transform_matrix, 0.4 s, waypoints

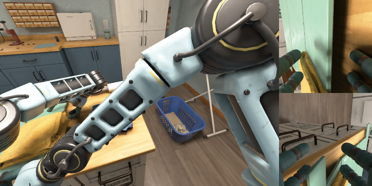R 282 226 898, 1 77 -64, 1 64 77, 44, tips 18 -30 131, 19 30 131, -19 30 131, -19 -30 131. L 577 204 887, 1 81 -58, -1 -58 -81, 68, tips 18 42 131, 19 -42 131, -19 -42 131, -19 42 131. Base. Camera 137 -26 1253, 76 -24 -60, -30 -95 0
right matrix: -1.000 0.014 0.012 0.282 0.018 0.638 0.770 0.226 0.003 0.770 -0.638 0.898; gripper: 0.044; thumb: 0.018 -0.030 0.131; index: 0.019 0.030 0.131; middle: -0.019 0.030 0.131; ring: -0.019 -0.030 0.131
left matrix: 1.000 -0.009 0.008 0.577 -0.012 -0.585 0.811 0.204 -0.002 -0.811 -0.585 0.887; gripper: 0.068; thumb: 0.018 0.042 0.131; index: 0.019 -0.042 0.131; middle: -0.019 -0.042 0.131; ring: -0.019 0.042 0.131
base: 0.000 0.000 0.000

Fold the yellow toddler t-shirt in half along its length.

right matrix: -1.000 0.013 0.012 0.282 0.017 0.638 0.770 0.227 0.002 0.770 -0.638 0.899; middle: -0.019 0.031 0.131; ring: -0.019 -0.029 0.130
left matrix: 1.000 -0.009 0.008 0.569 -0.011 -0.585 0.811 0.206 -0.003 -0.811 -0.585 0.888; middle: -0.019 -0.043 0.131; ring: -0.019 0.041 0.131
